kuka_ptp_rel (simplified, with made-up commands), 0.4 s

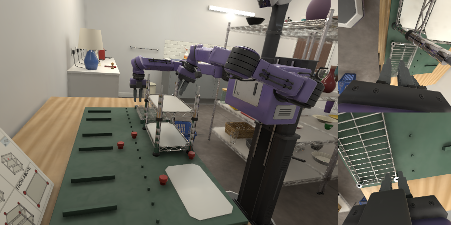R joints 87 52 95 75 -56 -112 -30, 591 -358 80, 0 0 -100, 100 -1 0, 20. L joints 107 1 91 94 -61 -97 32, 419 -148 184, 29 -17 -94, 96 -1 29, 20. Torso joints 673. Base. Camera 771 807 407, -30 -90 -32, -95 28 10

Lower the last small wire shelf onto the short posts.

R: PTP_REL {A1 0.08, A2 -0.06, A3 -0.30, A4 -0.15, A5 -0.08, A6 0.13, A7 -0.41}
L: PTP_REL {A1 -9.00, A2 -5.15, A3 -4.89, A4 -8.01, A5 -11.61, A6 7.27, A7 -4.82}
SET_torso({t1 -0.8})
